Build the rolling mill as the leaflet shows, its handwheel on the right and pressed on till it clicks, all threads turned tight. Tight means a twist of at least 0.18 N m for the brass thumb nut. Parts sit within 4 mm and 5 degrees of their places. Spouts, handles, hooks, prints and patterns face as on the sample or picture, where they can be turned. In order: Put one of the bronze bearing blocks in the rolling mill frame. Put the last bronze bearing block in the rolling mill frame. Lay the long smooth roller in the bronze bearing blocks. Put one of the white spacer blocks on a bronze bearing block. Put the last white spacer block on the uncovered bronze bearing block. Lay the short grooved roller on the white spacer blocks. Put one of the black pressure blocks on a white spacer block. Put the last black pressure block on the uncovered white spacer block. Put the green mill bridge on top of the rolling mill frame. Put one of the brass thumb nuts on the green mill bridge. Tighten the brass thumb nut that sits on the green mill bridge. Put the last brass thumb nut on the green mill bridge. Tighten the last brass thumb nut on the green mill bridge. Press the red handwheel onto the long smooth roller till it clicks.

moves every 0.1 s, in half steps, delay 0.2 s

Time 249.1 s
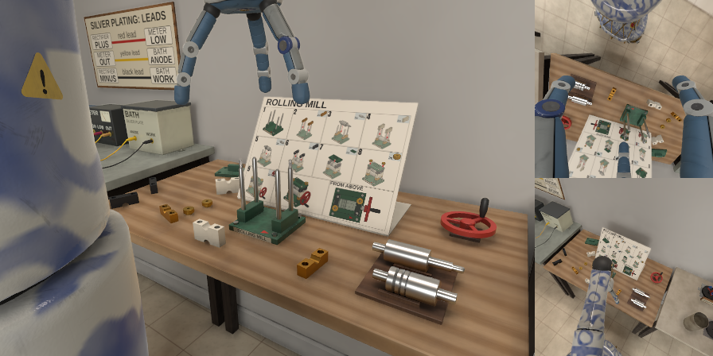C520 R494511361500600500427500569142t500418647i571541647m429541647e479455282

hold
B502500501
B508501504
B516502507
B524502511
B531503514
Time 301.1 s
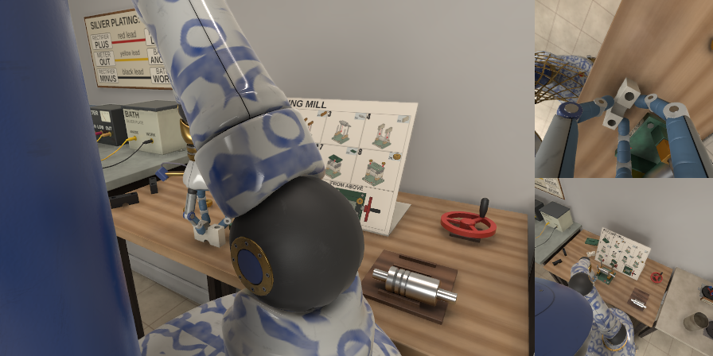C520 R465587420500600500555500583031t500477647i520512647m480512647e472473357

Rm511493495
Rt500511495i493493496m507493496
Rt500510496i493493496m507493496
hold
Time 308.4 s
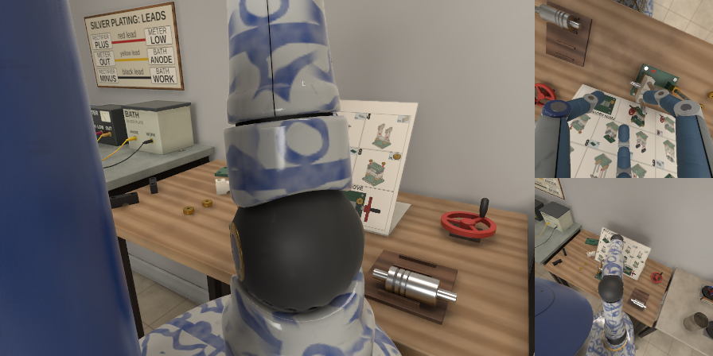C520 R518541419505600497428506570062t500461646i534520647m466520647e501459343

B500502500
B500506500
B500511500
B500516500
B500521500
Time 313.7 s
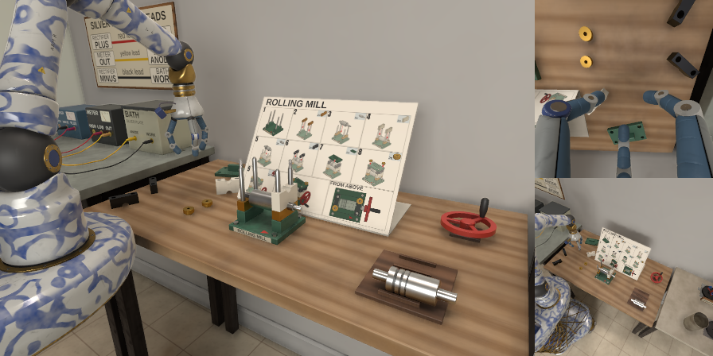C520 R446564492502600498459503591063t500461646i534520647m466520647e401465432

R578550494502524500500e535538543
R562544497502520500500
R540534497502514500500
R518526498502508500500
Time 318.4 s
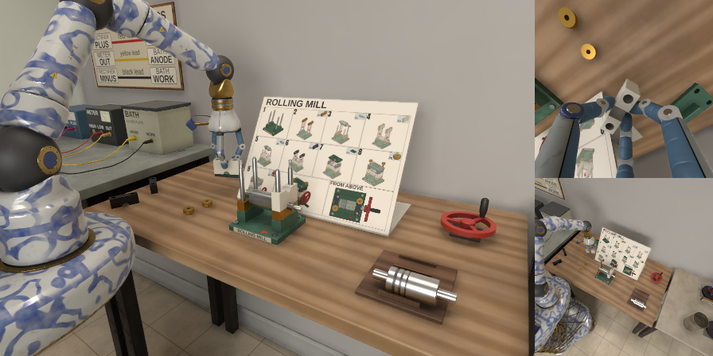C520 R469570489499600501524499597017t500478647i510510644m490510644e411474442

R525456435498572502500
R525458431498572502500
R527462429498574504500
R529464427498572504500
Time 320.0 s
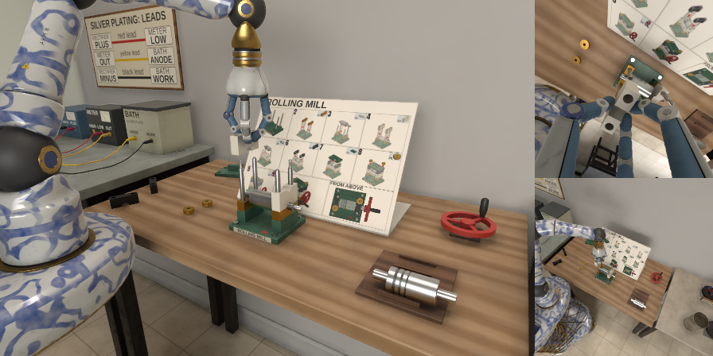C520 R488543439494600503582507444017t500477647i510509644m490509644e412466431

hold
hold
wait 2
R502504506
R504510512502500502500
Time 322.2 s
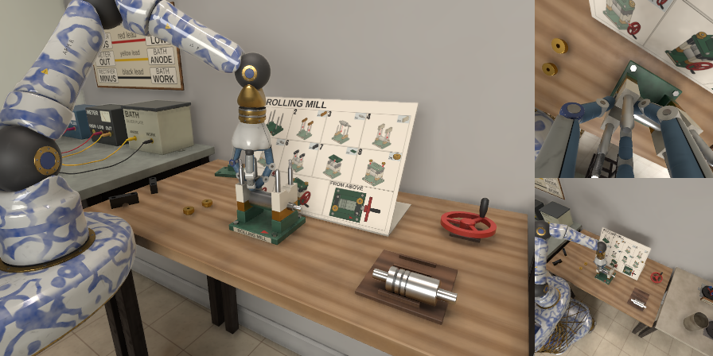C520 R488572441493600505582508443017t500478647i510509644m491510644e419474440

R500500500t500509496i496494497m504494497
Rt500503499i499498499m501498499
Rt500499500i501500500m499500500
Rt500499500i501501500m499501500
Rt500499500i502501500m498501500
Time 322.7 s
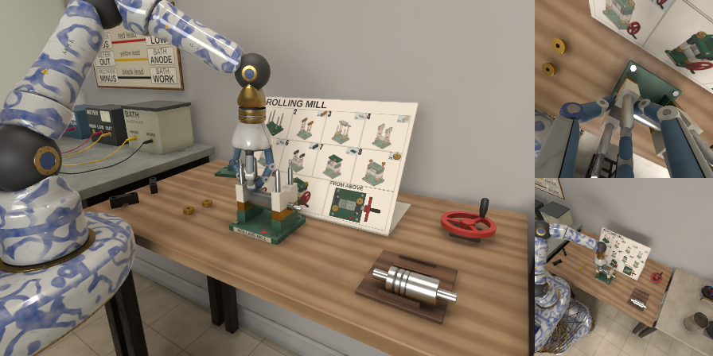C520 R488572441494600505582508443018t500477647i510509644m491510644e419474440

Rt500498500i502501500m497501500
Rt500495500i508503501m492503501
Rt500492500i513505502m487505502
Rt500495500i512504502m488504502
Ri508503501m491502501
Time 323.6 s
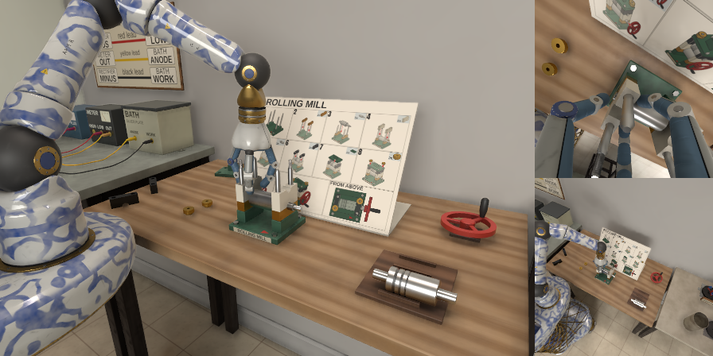C520 R488572441493600505582508443045t500468647i525516646m475515646e419474440

R500484500t500496499i505503500m495502500
R500464500500498500500t500490499i510505500m490505500
R500436498500492500500t500485500i514508500m486508500
R504416494500482498500
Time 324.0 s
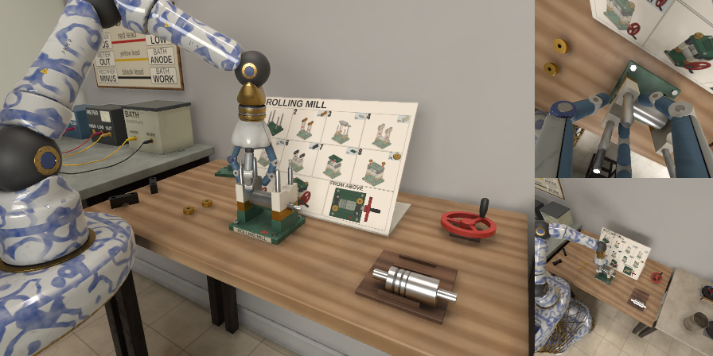C520 R488569441494600505582508444051t500466647i529517647m472517646e419474439

R514408478502466498500
R527416457502454496500e507478458
R543446433500448496500
R552478417500450496500
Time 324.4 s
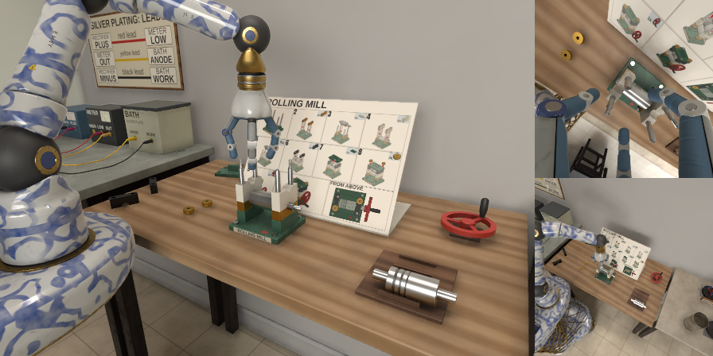C520 R490552438494600505591507459078t500453647i541523647m460523646e416468432

R556504409500454498500
R556520409500460498500
R558528411500462498500
R562528413500462496500
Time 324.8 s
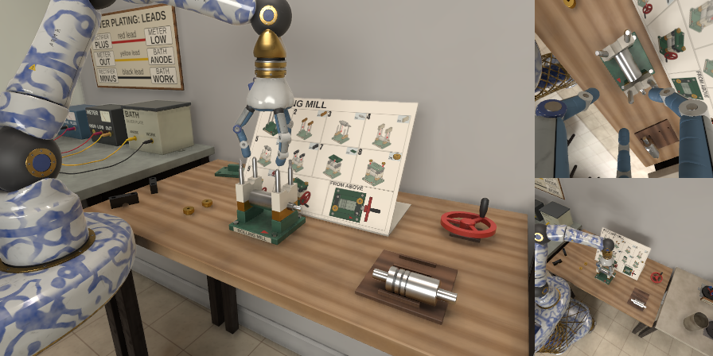C520 R501548420495600503600505494079t500453647i541524647m459524646e424467425

R564528417500462496500
R566530419498464496500e574536479
R570530423498464496500e574542475
R575530426500464496500e573546465
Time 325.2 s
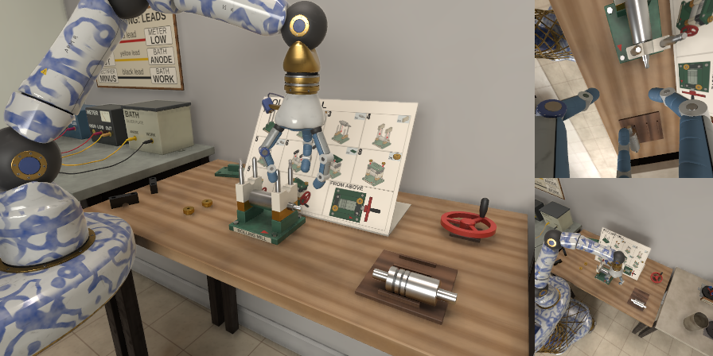C520 R515554402496600503598503521079t500453647i541524647m459524646e439472420

R579528428500464496500e575552456
R581528434500464496500
R585530436498462496500
R587532438498462496500
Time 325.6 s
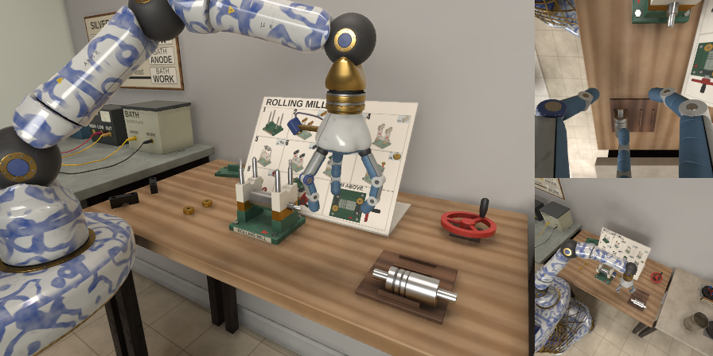C520 R531561387497600502589502546079t500453647i541524647m459524646e455482413

R585536442500462496500
R581540444500462496500
R565548455500464494500
R547554469500468494500
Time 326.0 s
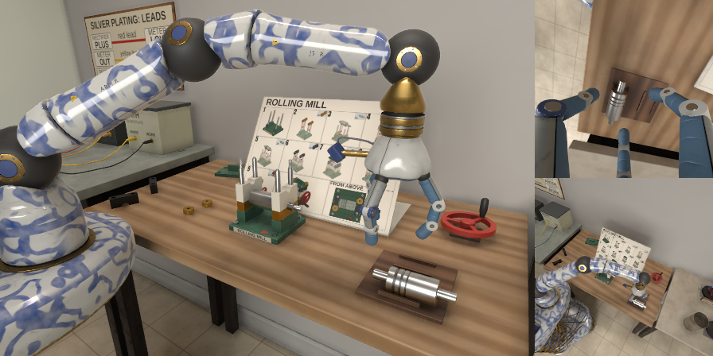C520 R549568374497600500572501569079t500453647i541524647m459524646e471499398

R528544485500480496500
R512532496500492498500
R502514502
hold
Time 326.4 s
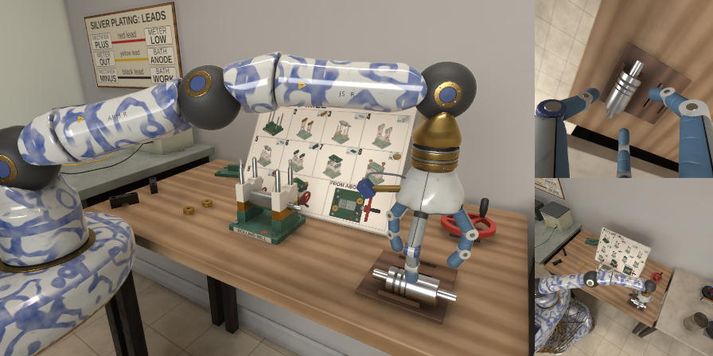C520 R557578368499600500558500582079t500453647i541524647m459524646e478516385

R500500500
hold
hold
hold
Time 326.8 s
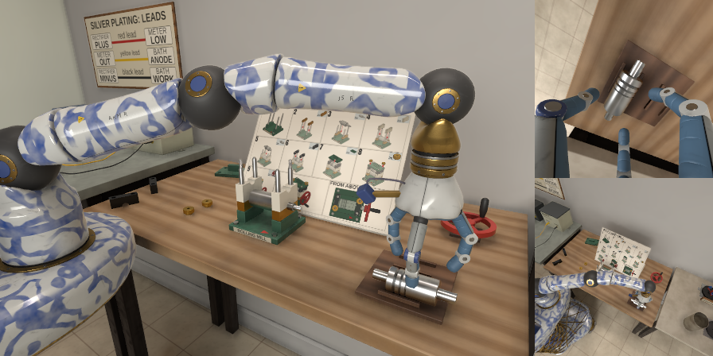C520 R557579368500600500558500582079t500453647i541524647m459524646e478516386

hold
R498510504498498500500
R496524508
R496538508500498500500
R496548506500498500500
R498542502
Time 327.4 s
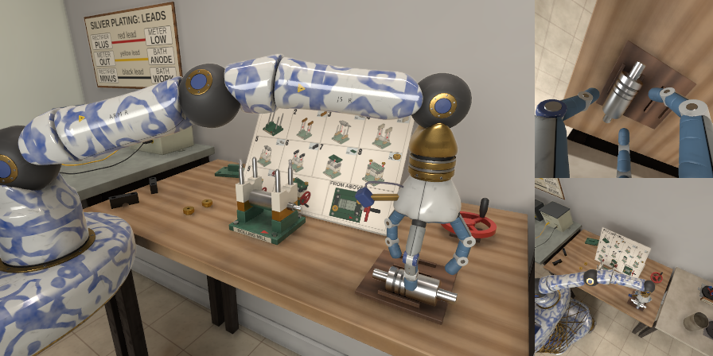C520 R557581369500600499557500582079t500453647i541524647m459524646e478516388

R498526502
R500512500
hold
hold
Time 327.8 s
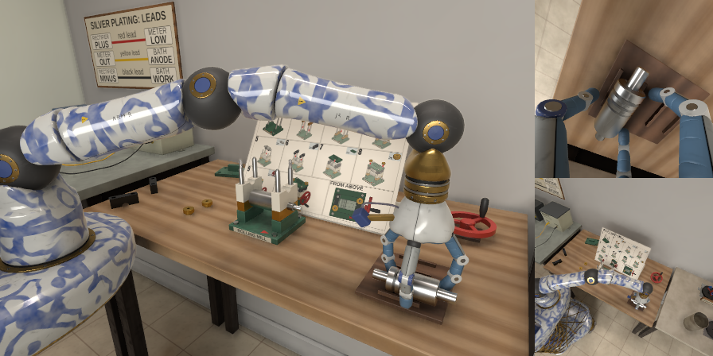C520 R557590369500600500556501583079t500453647i541524647m459524646e479517390

hold
hold
hold
R500498500
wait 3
Rt500506500i495497500m505497500
Rt500511500i490494500m510494500
Rt500512500i490494500m510494500
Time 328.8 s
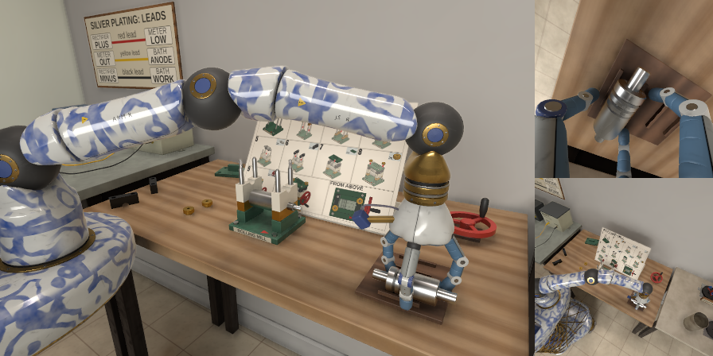C520 R557590369500600499556500583079t500453647i541524647m459524646e479517389

Rt500513500i489494500m510494500
Rt500503500i489494500m510494500
R500500502t500502499i493496500
Rt500507497i494496497m505497498
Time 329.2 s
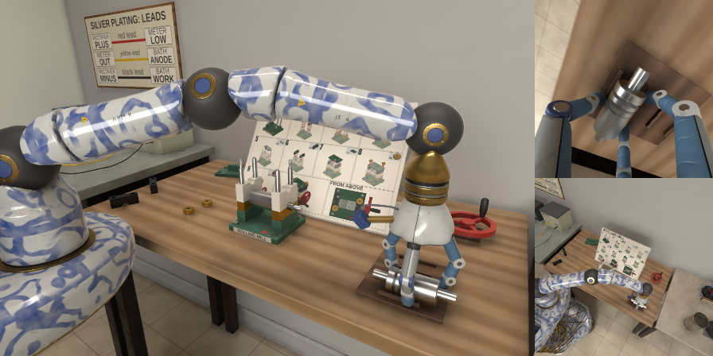C520 R557590369500600499556501583056t500464647i531518647m469518647e479517389

hold
Rt500511498i495496498m504497498
Rt500511498i495494498m505495498
Rt500511498i494493498m506495498
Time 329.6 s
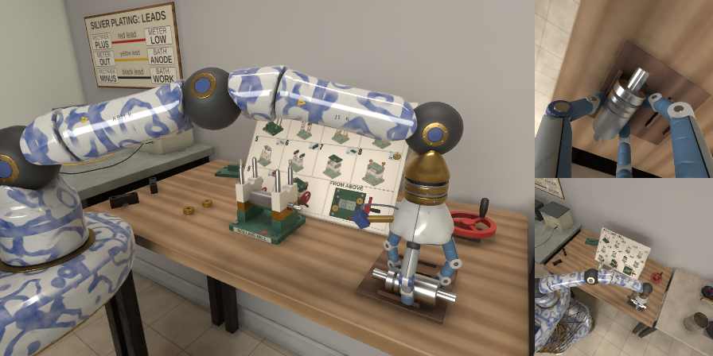C520 R557590369500600499556501583047t500465646i524516646m475516646e479517390

Rt500512497i493492497m507494497
hold
Rt500514496i492491496m507493497
Rt500515496i491490496m507492497
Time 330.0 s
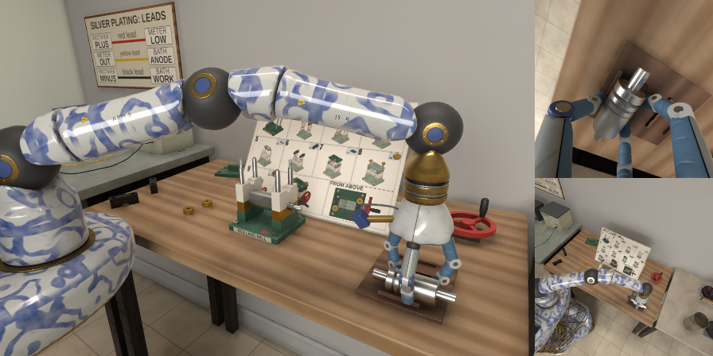C520 R557590369500600499556501583044t500466647i523516646m478515645e479517390

Rt500516495i490490495m508492496
Rt500518495i490489495m508491496
Rt500519494i491488494m509490495
Rt500520494i491487495m510488495
Rt500520493i490486494m510487494
Rt500521493i489485493m511486494
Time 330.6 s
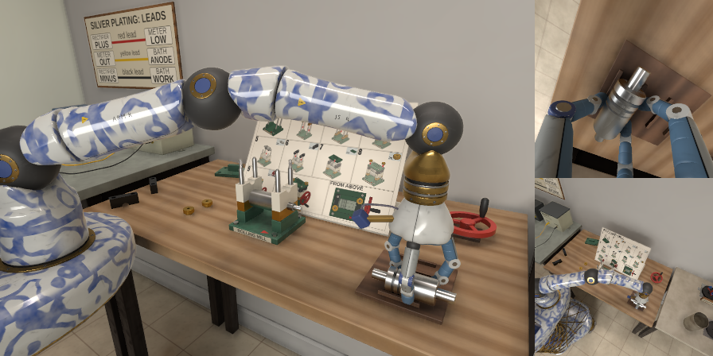C520 R556590369500600499556501583041t500466647i520516645m480516645e479517390

hold
Rt500523492i488484492m512485492
R500492500i487483492m512484492
R500480500t500524491i487482491m513484491
R500470498t500526490m513483491
R500464498t500526490i484486489m517486489
R500464500
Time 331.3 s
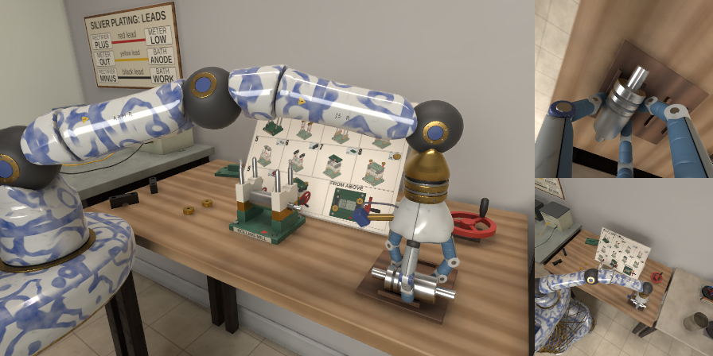C520 R557589370500600499556501583037t500466647i517514644m482514644e478517390

Rt500528489i483485488m516486489
hold
Rt500529488m513485490
hold
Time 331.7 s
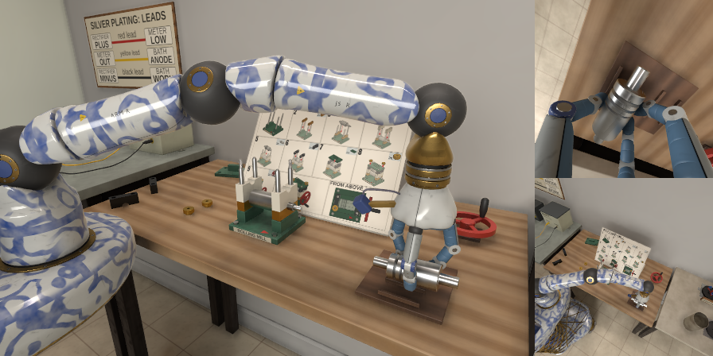C520 R557584370500600500556500583030t500467647i511515642m489514642e478515389

R498484500i488484490
R500470500
R492448508
R478426524498500504500e485460528
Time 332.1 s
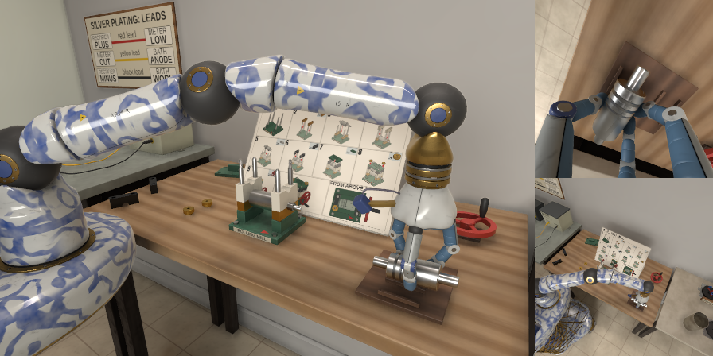C520 R557583369500600500556500583029t500467647i510515641m491515641e478515389

R463418545496500504500
R447428563496500504500
R435444575496500504500
R430452581496498506500
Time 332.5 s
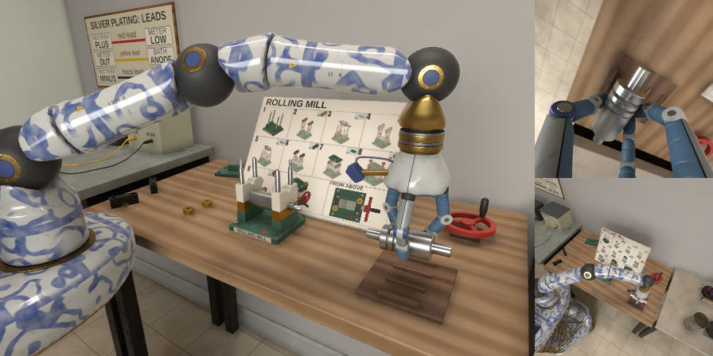C520 R553571374499600499556502583029t500467647i509515641m491515641e475506395

R428460583496498506500
R430462581496500506500
R428462585
R430462585496500506500e435456551
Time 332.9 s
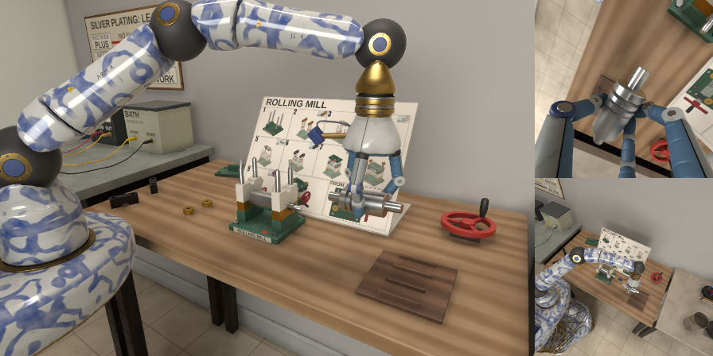C520 R539561390497600496556505583029t500467647i509515641m491515641e462489410

R428464585496500506500e437462545
R430464585496500506500e437466537
R430464583496500506500
R428464583
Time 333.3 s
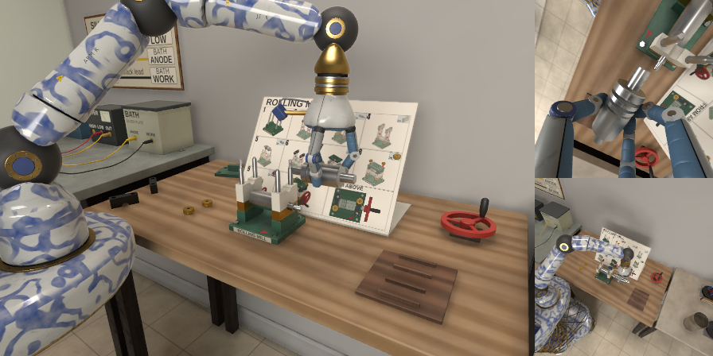C520 R524555408494600494556508583029t500467647i508515641m492515641e448479420

R430474583496500506500
R428486585496500506500
R439510573496500506500
R457536551498500506500
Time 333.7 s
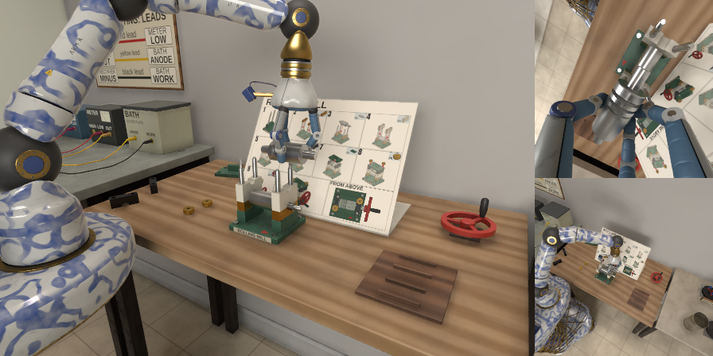C520 R509549425491599492555512582028t500468647i508515641m492515641e434472425

R479548526498500504500e497514526
R492538510
R498518502i490483491m510484491
R498504498
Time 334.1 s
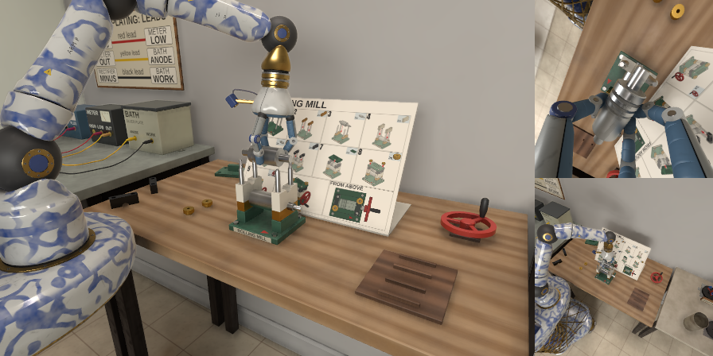C520 R499556437488599490555515582028t500468647i508515641m492515641e429472430

hold
R500494500
hold
hold
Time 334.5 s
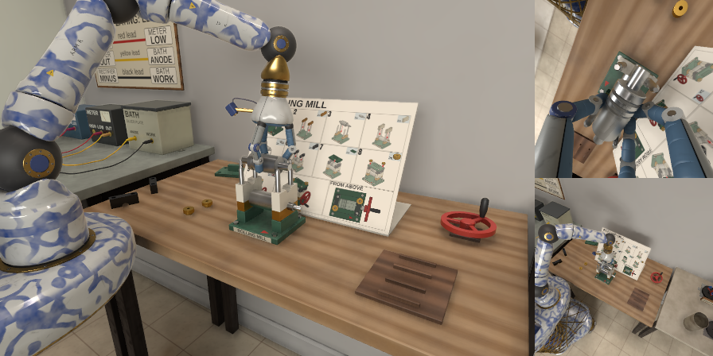C520 R499559437488599490555515582028t500468647i508515641m492515641e430473431

hold
hold
R498504498496500498500
R496514496494500496500
R496528498496500496500
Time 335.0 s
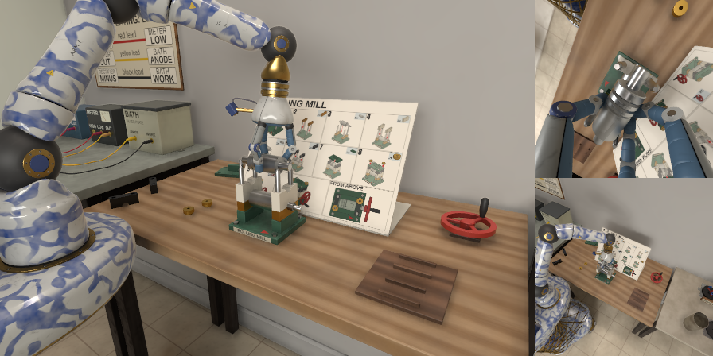C520 R499559437488599490555515582028t500468647i508515641m492515641e430473431

R498536498
R498532500
R498522500
R498516500
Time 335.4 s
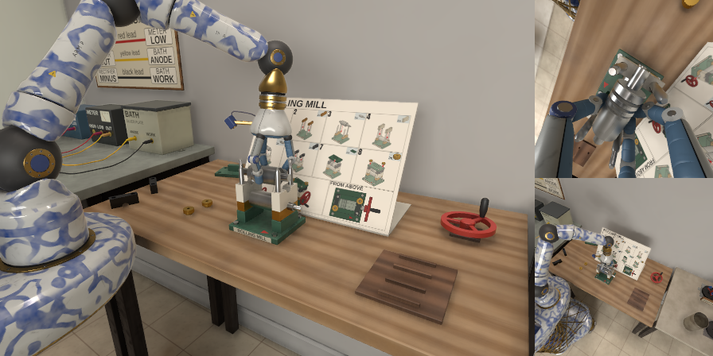C520 R498566436490599487555516582028t500468647i508515641m492515641e430474433

R500512500
R500504500
Rm509483491
hold
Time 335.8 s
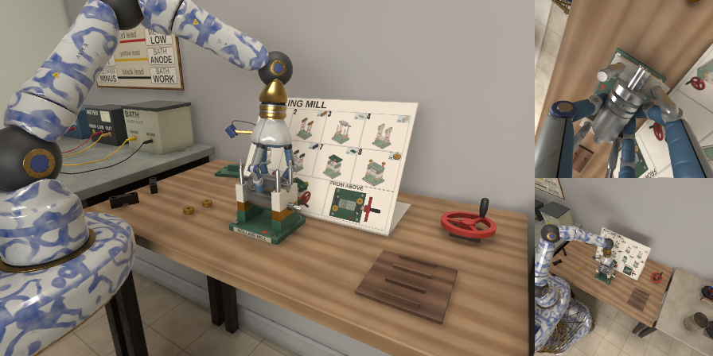C520 R498571437490599487555516582028t500468647i508515641m492515641e431475434

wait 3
R498494496
hold
hold
R498500498t500522492i491489493m509491494
Rt500508498i498495498m503495498
Rt500499500i501500500m499500500
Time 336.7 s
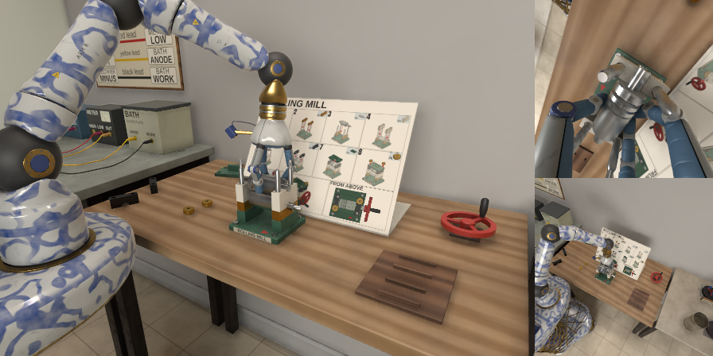C520 R498571437490599487555516582029t500468647i508515641m492515641e431475434

Rt500498500
Rt500498500i502500500m498500500
R500498498t500498500i503500500m497500500
Rt500495500i509502502m491502502
